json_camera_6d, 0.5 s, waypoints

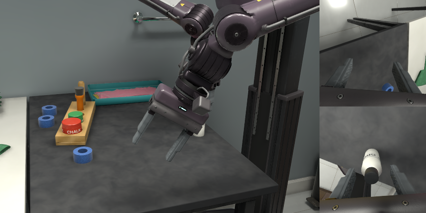R 130 -4 1124, -2 94 35, -76 -24 61, 60. L -11 82 717, -51 81 28, -86 -47 -22, 70. Base. Camera 487, 2 -94 -35
{"right": {"position": [0.130, -0.004, 1.124], "rotation": [-0.653, 0.251, -0.715, -0.757, -0.245, 0.606], "gripper": 0.060}, "left": {"position": [-0.011, 0.082, 0.717], "rotation": [0.048, 0.349, -0.936, -0.858, -0.465, -0.218], "gripper": 0.070}, "base": [0.000, 0.000, 0.000]}

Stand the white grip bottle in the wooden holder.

{"right": {"position": [0.129, 0.028, 1.136], "rotation": [-0.653, 0.251, -0.715, -0.757, -0.244, 0.606], "gripper": 0.060}, "left": {"position": [-0.011, 0.082, 0.717], "rotation": [0.048, 0.349, -0.936, -0.858, -0.465, -0.218], "gripper": 0.070}, "base": [0.000, 0.000, 0.000]}
